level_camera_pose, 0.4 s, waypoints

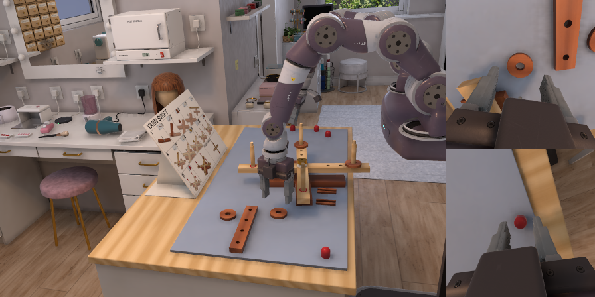R 260 640 1751, -22 97 11, 43 -1 90, 37. L 107 625 1064, 1 100 0, -81 1 58, 66. Base. Camera 703, -3 40 92, 100 8 0
R565660688478597511543499590037 L527656516501600500419501558066 B500500500

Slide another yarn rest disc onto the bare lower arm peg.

L528670517501600500419501558066
